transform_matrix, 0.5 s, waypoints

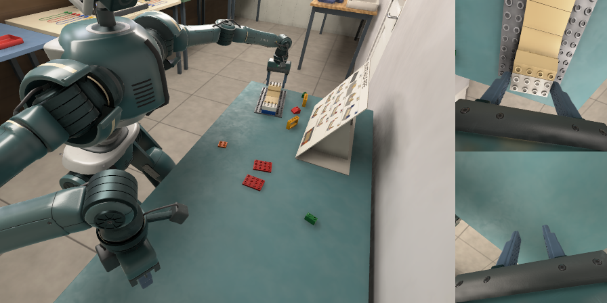R 270 -421 151, 0 0 -100, 77 -64 0, 39. L 463 649 43, 0 0 -100, -100 4 0, 71. Base. Camera 445 -595 632, -12 74 -66, 98 21 5
right matrix: 0.644 0.765 0.003 0.270 0.765 -0.644 0.000 -0.421 0.002 0.002 -1.000 0.151; gripper: 0.039
left matrix: -0.045 -0.999 0.001 0.463 -0.999 0.045 0.004 0.649 -0.004 0.000 -1.000 0.043; gripper: 0.071
base: 0.000 0.000 0.000

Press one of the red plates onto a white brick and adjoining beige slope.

right matrix: 0.644 0.765 0.003 0.269 0.765 -0.644 0.000 -0.421 0.002 0.002 -1.000 0.151
left matrix: -0.045 -0.999 0.000 0.463 -0.999 0.045 0.003 0.640 -0.003 0.000 -1.000 0.079; gripper: 0.082
